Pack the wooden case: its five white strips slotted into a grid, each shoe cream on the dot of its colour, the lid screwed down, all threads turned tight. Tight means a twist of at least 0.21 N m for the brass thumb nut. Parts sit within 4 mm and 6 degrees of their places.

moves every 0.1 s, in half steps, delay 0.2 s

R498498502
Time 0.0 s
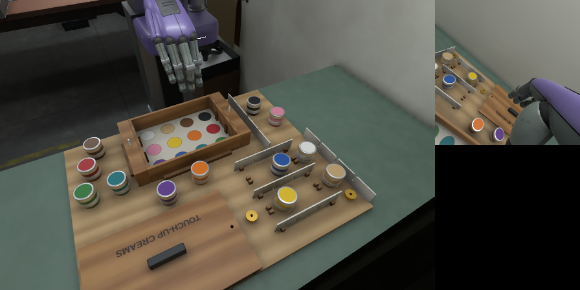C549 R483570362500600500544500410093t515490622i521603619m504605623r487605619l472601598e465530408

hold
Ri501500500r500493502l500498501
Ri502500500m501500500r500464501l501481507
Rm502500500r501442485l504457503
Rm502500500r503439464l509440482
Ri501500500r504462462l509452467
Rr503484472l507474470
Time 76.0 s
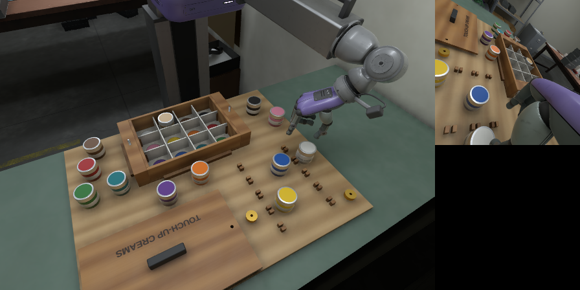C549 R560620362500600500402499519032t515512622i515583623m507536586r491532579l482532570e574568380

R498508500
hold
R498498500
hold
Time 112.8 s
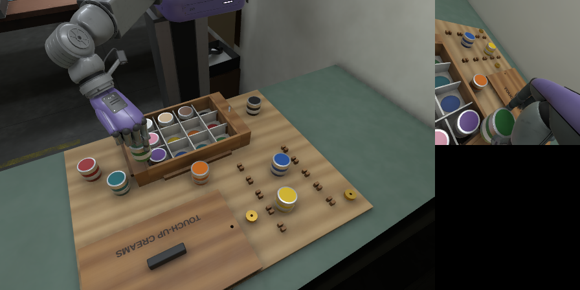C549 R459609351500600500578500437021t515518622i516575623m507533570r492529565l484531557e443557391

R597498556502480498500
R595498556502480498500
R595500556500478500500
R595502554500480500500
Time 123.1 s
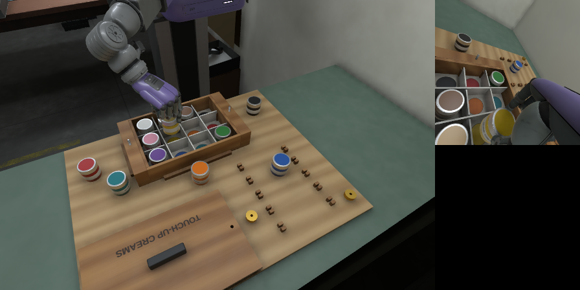C549 R468618376500600500594500467021t515517622i515574623m507533570r492529564l483531557e446566406

R500538502
R500520500t501510498i501491499
R500508500t500503500i500497500
R500504502t500499500i500501500r500500499
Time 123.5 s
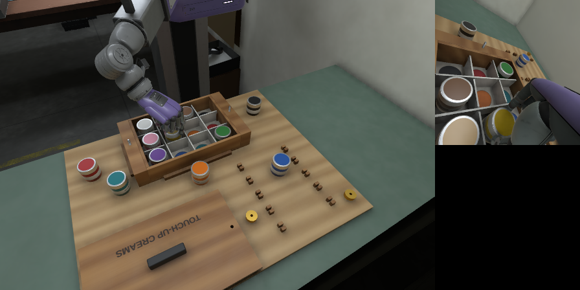C549 R468629376500600500594500467021t515517622i515574623m507533570r492529564l483531557e446573406

Rr500500499
Rt500499500r499500500
Rt500499500i500501500r499500500
Rt500497500i500503500r500501500
Rt500496500i500506500m500500505r500500503l500500504
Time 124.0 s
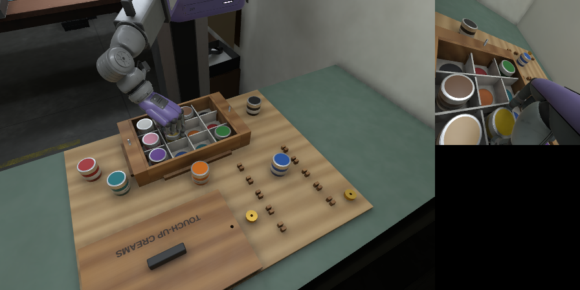C549 R468630377500600500594500467024t515515622i515577623m507533570r492529564l483531557e447574406

Rt500497500i500505500m500501510r500501505
Rt500499500i500503500m500502511r499500506l500500509
Rm499503510l500499507
R500488500i500502500m499501503r500501503l500501507
R500468500t500501500m500501503r500501503l500502506
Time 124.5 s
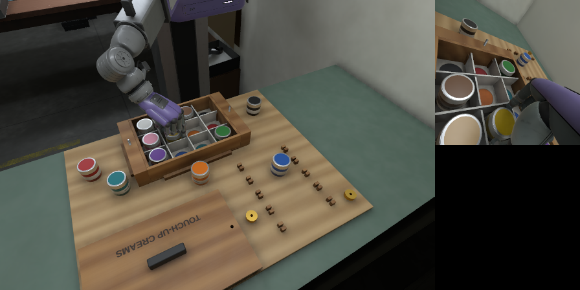C549 R468630377500600500594500467029t515513622i515580623m507534580r492529571l482531563e447574406

R491448490t500499500i500503500m500501503r500501503l500502504
R475436471i500501500r499501503
R458448450m500501503r499501503l500501502
R445474431
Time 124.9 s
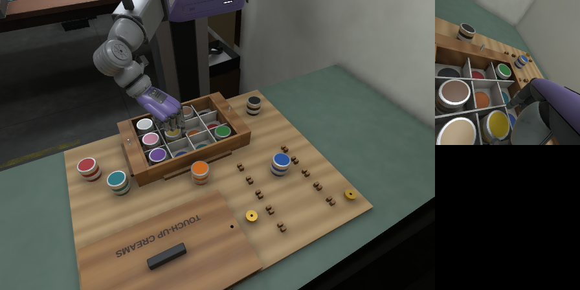C549 R467622375500600500594500467032t515513622i515583623m506535585r492531575l482532569e444565403

R439494422r500500501l501500501
R437500420
R437502420
R437502422
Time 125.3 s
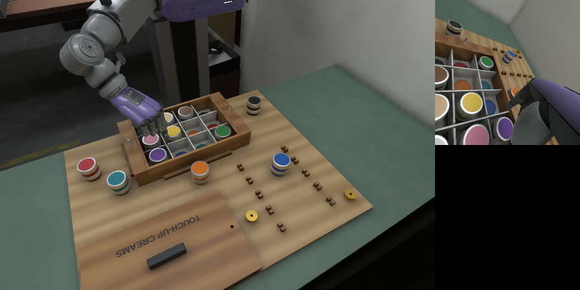C549 R454617360500600500594500467033t515512622i515583623m507536587r491532578l481532570e433563387

R440506426
R445518431
R460530450
R478536474
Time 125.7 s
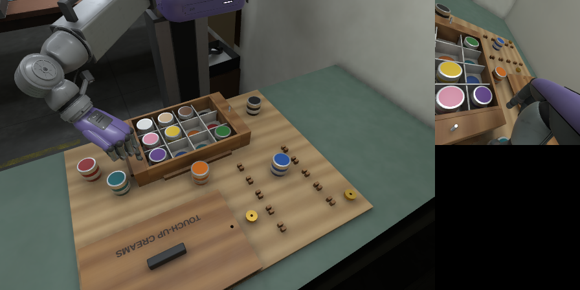C549 R441618343500600501594500467033t515512622i515583623m507536587r491531578l482532570e421566370

R494528493
R500512500
hold
hold
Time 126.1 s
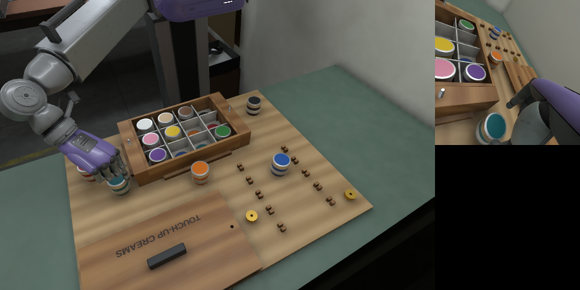C549 R437625337500600500594500467033t515512622i515583623m507536587r491531578l482532570e418571366

hold
hold
R501496504
hold
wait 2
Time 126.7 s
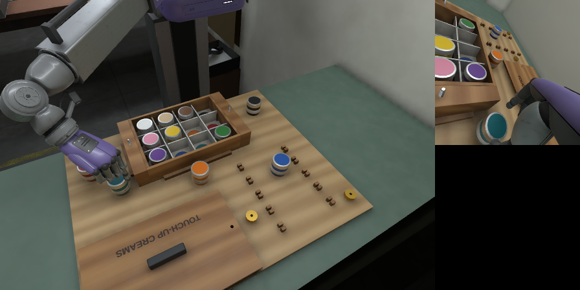C549 R437625338500600500594500467033t515512622i515583623m507536587r491531578l482532570e418571367

R502512502500498500500
R502524502t500502500
R500528500t500504500i500497500
R500524500t500504500
R500514502i500497500
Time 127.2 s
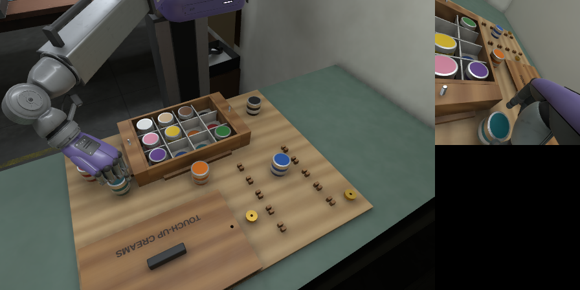C549 R437628338500600500595500467032t515513622i515583623m507536587r491531578l482532570e418574366

R500502502i500498500m500500499
Rt500507499i500493500m500499497r500499497l501500498
Rt500508499i500492500m500498496r500499496l502499496
Rt501510498i501491499m500498496r500499496
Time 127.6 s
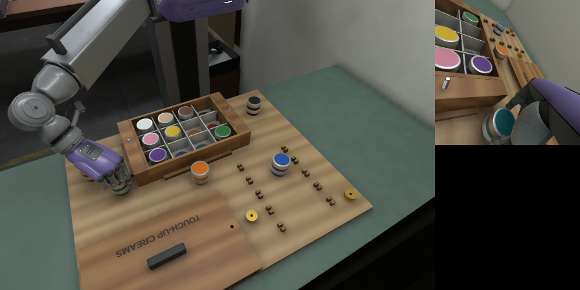C549 R437631338500600500595500467027t515516622i515579623m507536586r491531578l482532570e418576366

Rt501510498i501491499m500498496r500499496l502499496
R500496502t501513498i501488499m500498496r500499496l501499496
R500490502m500499496r500499496l501499496
R500470502i501487499m500499496r500499496l501500496
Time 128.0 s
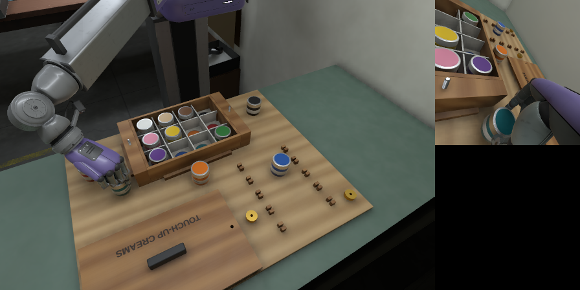C549 R437631338500600500595500467021t515519622i516577623m507534581r492530574l483531565e418576366

R500446502m500499496r500499496l501500497
R503418503m500499496r500499496l501500497
R512404508m500499496r500499496
R541422526
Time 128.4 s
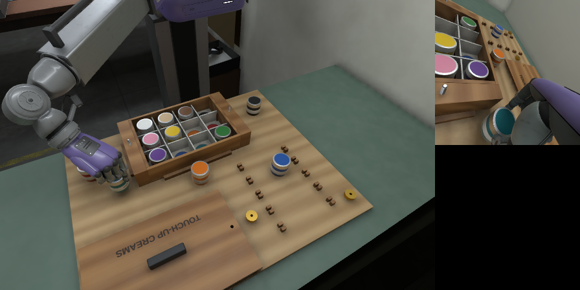C549 R437623338500600500595500467020t515519622i516576623m507532576r492529569l484530560e418567367

R571450543m500500497r500500496l500501499
R589476556
R595492558
R596500560m500501498r500500497
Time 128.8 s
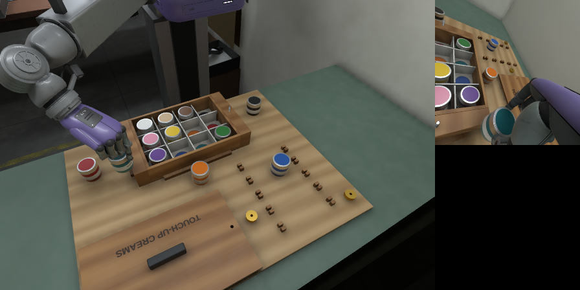C549 R448609344500600500595500467020t515519622i516576623m507532572r492528566l483531558e430556375

R596502560
R594500561
R595500558
R593502557
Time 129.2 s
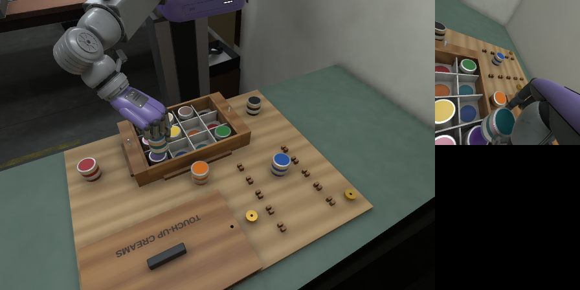C549 R468609356499600500595501467020t515519622i516576623m507533570r492528565l483531557e449557388

R586508554
R558522538
R527532518
R510524506
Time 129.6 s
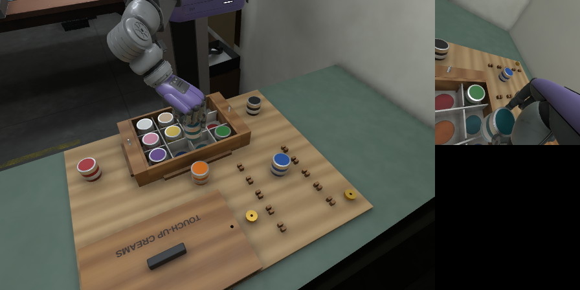C549 R487611368499600500595501467021t515519622i516576623m507533570r492528564l483531557e464559399

hold
hold
hold
R498498500
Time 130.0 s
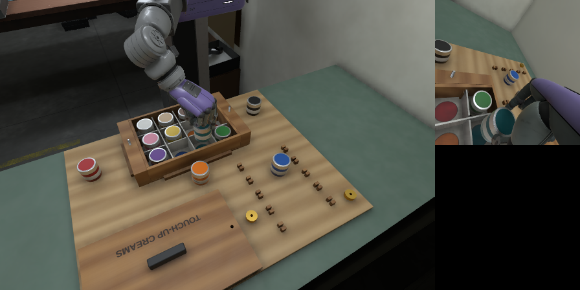C549 R490615369500600500595500467021t515519622i516576623m507533570r492528564l483531557e465561399

hold
R498498500
R496500501
hold
R500498500
hold
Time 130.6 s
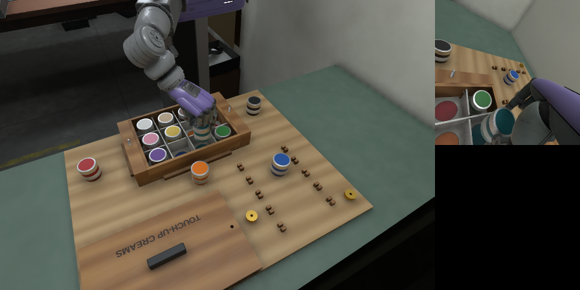C549 R489615369500600500595500467021t515519622i516576623m507533570r492528564l483531557e464562399

R498500502
R497520503
R495540503
R497552503
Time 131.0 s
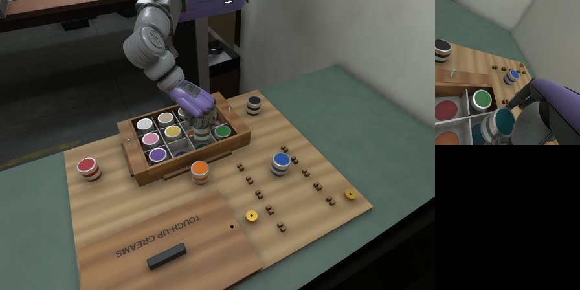C549 R489616369500600500595500467021t515519622i516576623m507533570r492528564l483531557e464563399

R498554502
R500538500
R500522500t501509498i500491499l501500500
R500508500t500503500i500497500r500500499l501500500
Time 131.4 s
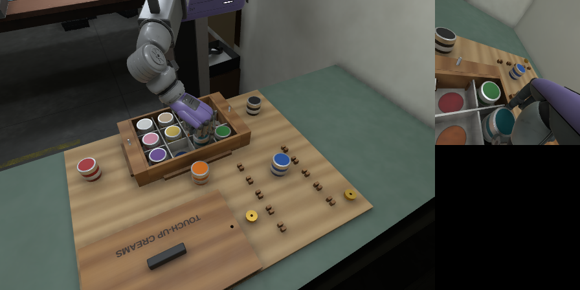C549 R489627369500600500595500467021t515519622i516576623m507533570r492528564l483531557e464572399

R500502502t500499500i500501500r500500501l500500501
Rr500500501l500500501
Rt500499500i500501500r499500500
Rt500499500r500500499
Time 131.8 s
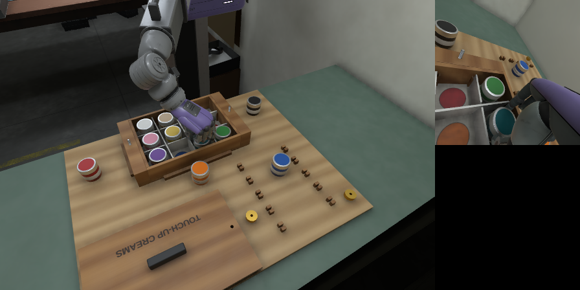C549 R489629369500600500595500467023t515518622i515578623m507533570r492528565l483531557e464574399

Rt500497500i500503500
Rt500495500i500504500m500500505r500500503l500500503
R500496500i500503500m500501510r499501506l500499506
R500476500t500496500m500502511l500501508
R506452499t500495500i500501500m500503510r499503506l500501505
R533438490t500498500m499502507r500502506
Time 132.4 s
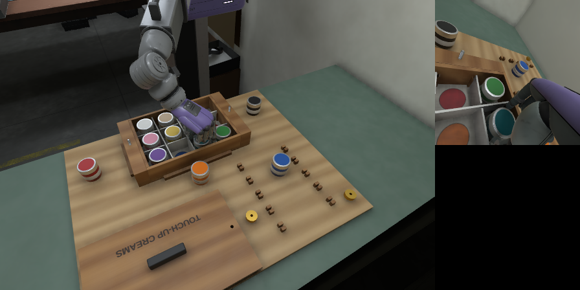C549 R489627369500600500595500467030t515513622i515582623m507533579r492529571l483530562e464572399

R561442482t500500499m500501503r500501503l500501502
R586464472t500501500m500501503r500501504l500501506
R597488467
R603500466
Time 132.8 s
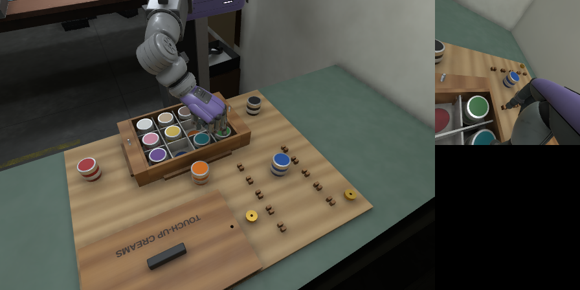C549 R501617365499600500595501467033t515512622i515583623m507535585r491531576l482532566e474563395

R605502466
R605502466
R605502466
R599510467
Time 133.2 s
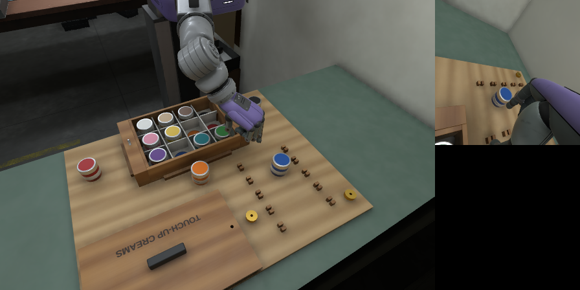C549 R523617357499600501595501468033t515512622i515583623m507536587r491532579l482532570e493563387

R590522471500502498500
R557534481
R523540493
R506526499
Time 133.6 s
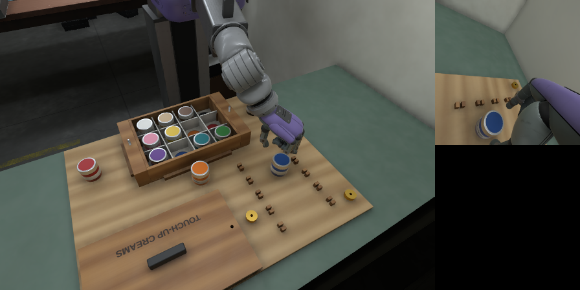C549 R542621351499600501594501467033t515512622i515583623m507536587r491532579l482532570e509567381

hold
hold
hold
R496512501
R496524501498500498500t500501500
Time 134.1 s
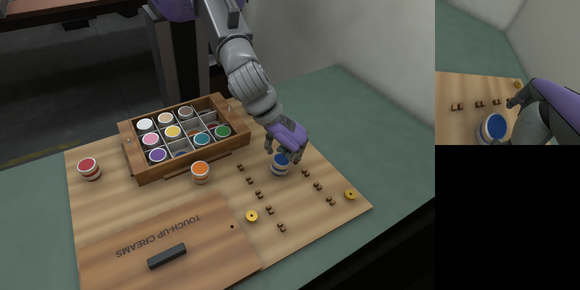C549 R543625351500600500594500467033t515512622i515583623m507536587r491532579l482532570e509570380

R498526502t500504500i500497500
R498522502
R498514502i500497500
R498504500t500502499i500498500m500500499r500499499
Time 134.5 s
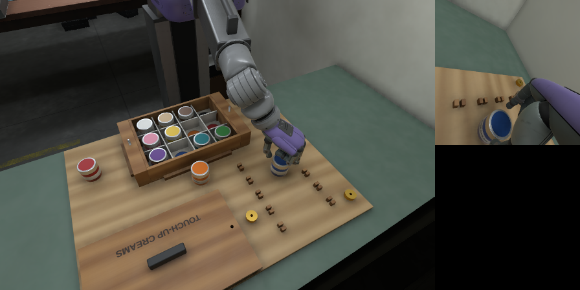C549 R542630351500600500594499467030t515514622i515581623m507536587r491532579l482532570e509575381

Rt500507499i500494500m500499497r500499496l500500498
Rt500499500i499498500m499500500r500500499l500500501
Rt500497500i499497500m500500501
Rt500501500i500497500
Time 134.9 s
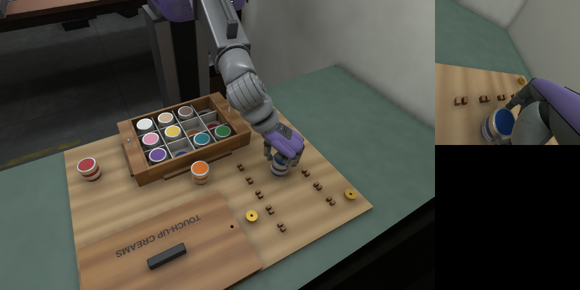C549 R542631351500600499594499467024t515518622i516577623m507536585r491531577l482532569e509576381

Rt501507499i501492499m500499498r500499497l501500499
Rt501512498i502488499m500498496r500499496l501499496
Ri501489499m500498496r500499496l502499496
Rt501512498i501488499m500498496r500499496l502499496
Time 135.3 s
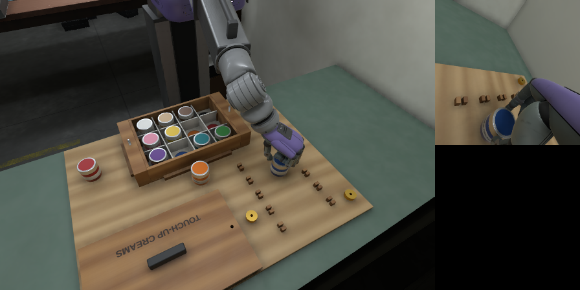C549 R542631351500600499594499467023t515517622i515575623m506535585r491531577l482532569e509576381

R498496502m500498496r500499496l502500496
R498490502m500499496r500499496l501499496
R498472500m500499496r500499496l501499496
R498450500m500499496r500499496l500500497
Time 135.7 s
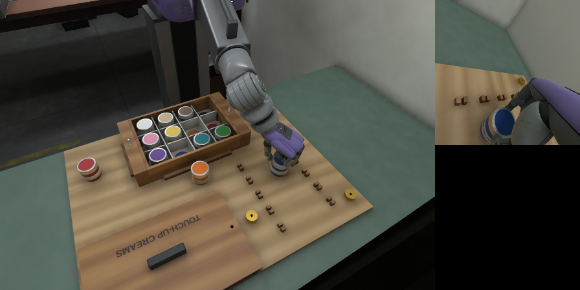C549 R542631351500600499594499467021t515517622i516574623m507533580r492530573l484531563e509575381

R497424503m500499496r500499496
R491408504m500499496r500499496l500501498
R461418507t501512498m500500496r500499496
R427444513
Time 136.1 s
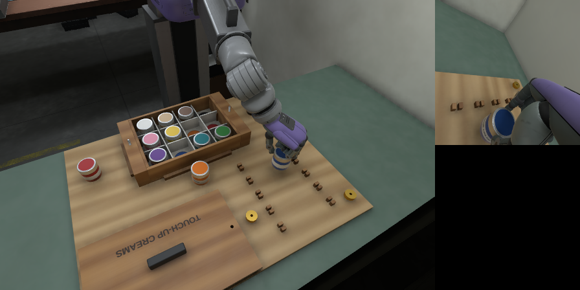C549 R542618351500600499594499467021t515517622i516574623m507532575r492529569l484530559e508563381

R403472516m500500498r500500497l500500499
R397490517m500501498r500500497
R393498518
R393500518
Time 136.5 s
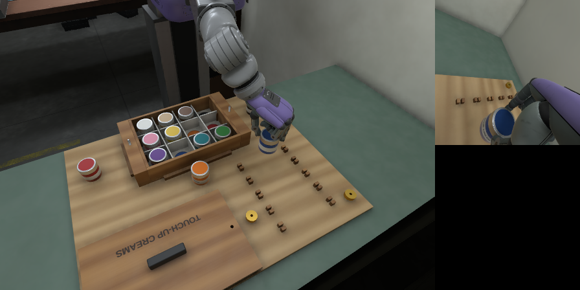C549 R526609353501600499594499467021t515517622i516574623m507532572r492528566l483531557e492556385

R393500516
R393500516
R395500518
R395502518
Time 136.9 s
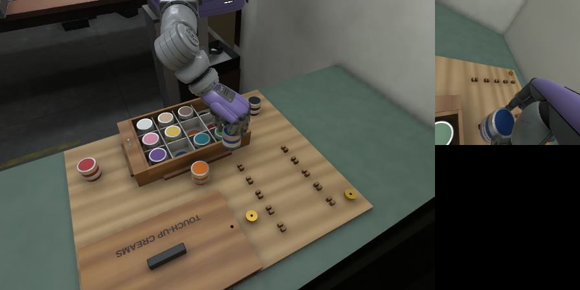C549 R503609357501600499594499467021t515517622i516574623m507533570r492528565l483531557e473557389

R397504517
R405510516
R439522510
R470532505
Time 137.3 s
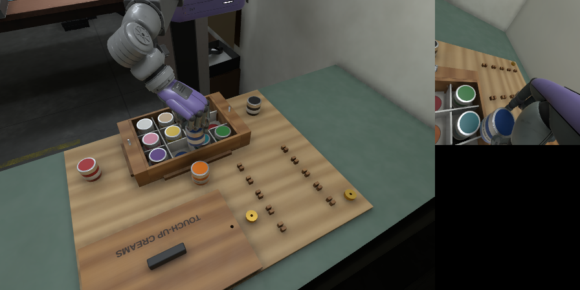C549 R481610361501600499594499467021t515517622i516574623m507533570r492528565l483531557e454558392

R492522502
R498506500
hold
R500498502
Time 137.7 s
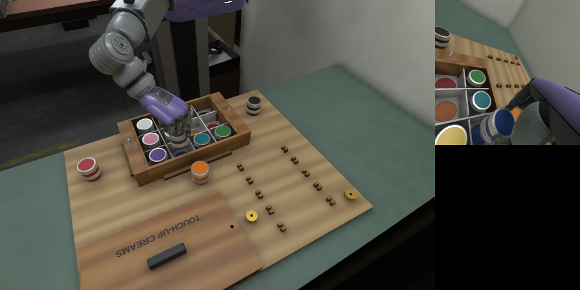C549 R475615362501600499594499467021t515517622i516574623m507533570r492528565l483531557e451562392

hold
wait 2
R502498502
hold
R500498502
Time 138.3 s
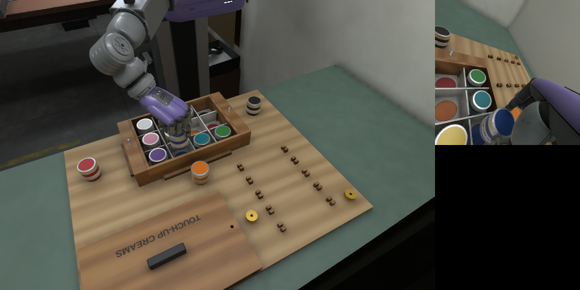C549 R475615362501600499594499467021t515517622i516574623m507533570r492528565l483531557e452562393

hold
hold
R498520502
R498542502
R498556500
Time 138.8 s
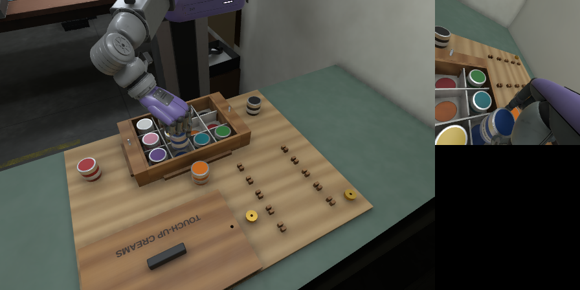C549 R475615362501600499594499467021t515517622i516574623m507533570r492528565l483531557e452563393

R498554500
R498538500
R500520502t501509499i500491499
R500508502t500503500i500497500r500500499
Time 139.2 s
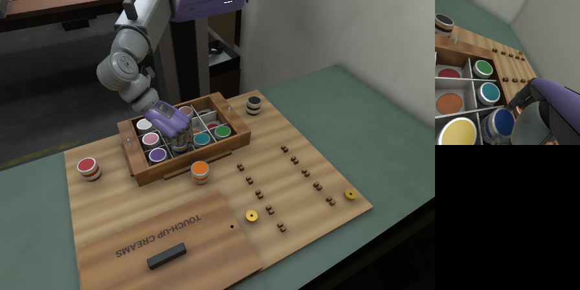C549 R474627362501600500594499467021t515517622i516574623m507533570r492528565l483531557e451573392

R500502502t500499500i500501500r500500501
R500500500r499500500
Rt500499500i500501500r500500499
Rt500499500r500500499
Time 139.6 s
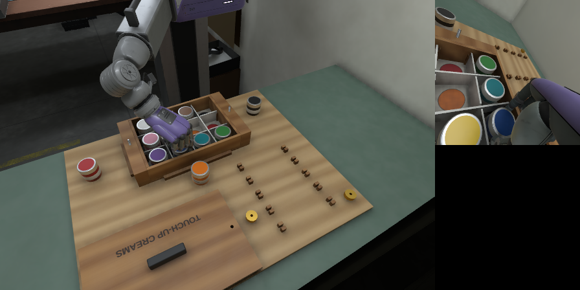C549 R475629362501600499594499467023t515516622i515576623m507533570r492528565l483531557e451574392

Rt500497500i500503500
Rt500496500i500506500m500500504r500500503l500500503
R500496502t500497500i500505500m500501505l500500505
R500480502m500502509r499502507l499501510
R502462498t500497500i500503500m500503509l500501506
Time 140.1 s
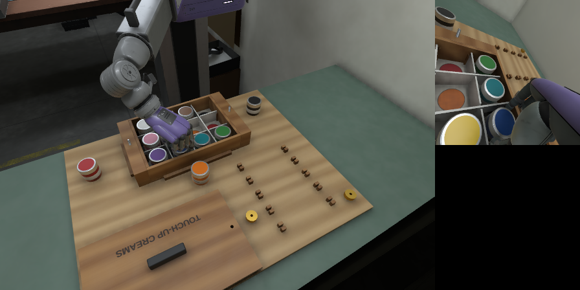C549 R475629362500600499594499467028t515513622i515581623m507533574r492528568l483531559e451574392

R511446487500496500500t500499500m500501505r500501505
R524440472500492500500m500501503r500501503l500501502
R538456452500488500500t500501500m500501503r500501503l500501502
R550484439500484500500m499501505r500502503l500501506
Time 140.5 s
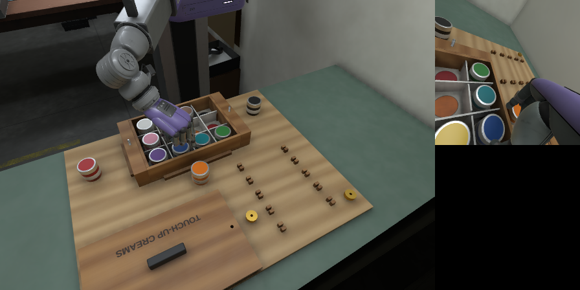C549 R477619359500600499595500470033t515511622i516583623m507535581r492530574l482531565e453565389

R550514439500484500500
R542530449500486500500
R526534471500492500500
R510530490
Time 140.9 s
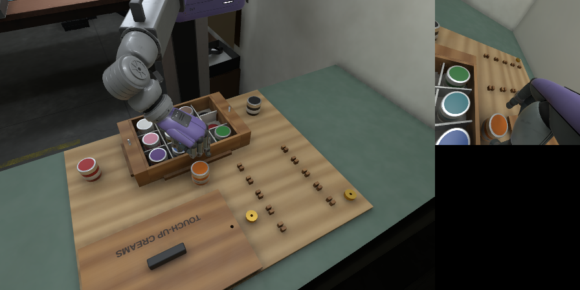C549 R487620346500600500598500481033t515512622i516583623m506536586r492532578l482532570e462566373

R502518500
hold
R498498502
hold
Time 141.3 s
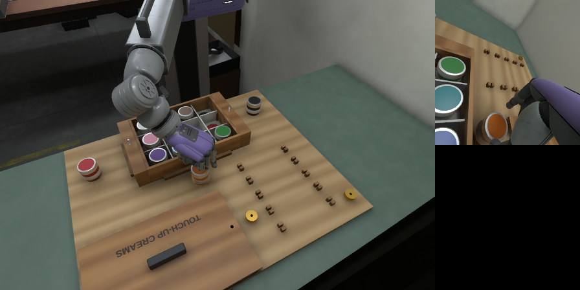C549 R489625345500600500598500482033t515512622i516583623m506536586r492532578l482532570e463570371

R498498502500498500500
hold
R500506500
R500518500
R500526502t500503500i500498500
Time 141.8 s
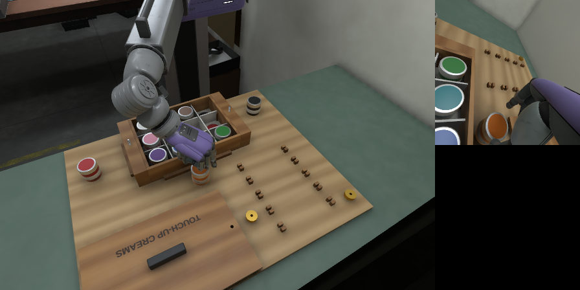C549 R488625345500600500598500482033t515512622i516583623m506536586r492532578l482532570e463571371

R498526502t500504500i500497500
R498518502i500497500
hold
Rt500506499i500493500m501499498r500499497l501500498
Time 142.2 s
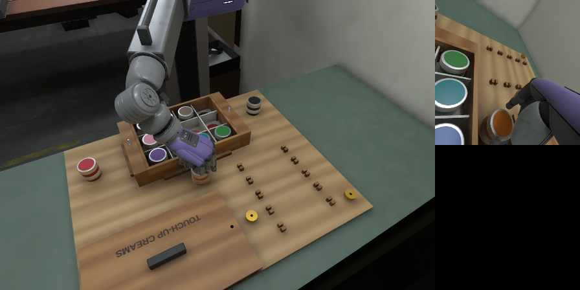C549 R488630345500600500598500482029t515515622i516581623m506536586r492532578l482532570e462576371

R500498500t499499500i499498500m500500501r500499500l500500501
Ri499496500m500501501l500500501
Rt500499500m500501501
Rt501505499i501493499m500500498r500500498l501500499
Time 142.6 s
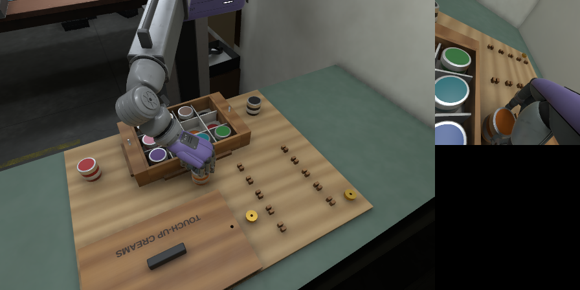C549 R488631345500600500598500482025t515516622i515578623m506535586r492531578l482532570e463576371

Rt501513498i501487499m500498496r500499496l501499496
Rt501513498i501487499m500498496l502499496
Rm500498496r500499496l502499496
R500496502m500498496r500499496l502500496
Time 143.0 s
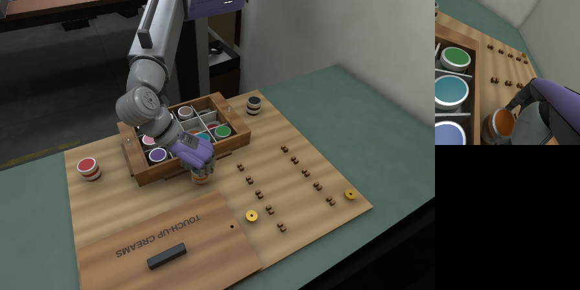C549 R488631345500600500598500482023t515517622i515574623m506535584r492531576l482531568e463576371

R500492502i501488498m500499496r500499496l501499496
R500476502t500513497m500499496r500499496l501499496
R498456502m501499496r500499496l500499496
R498430502m501499496r500499496
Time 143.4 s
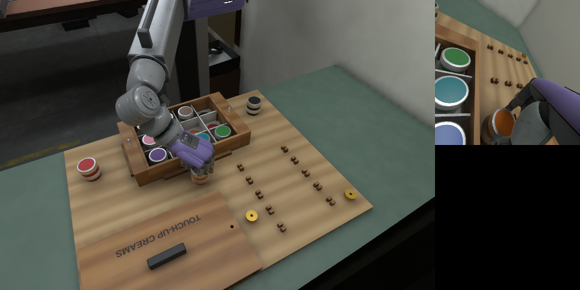C549 R488630345500600500598500482022t515517622i515574623m506533579r492529572l484530563e463574371

R497412507t501512498m500499496r500499496
R495418530500504500500m500499496r500499496l500501499
R491436558500506500500
R488464581500508500500m500500497r500500497l500501499
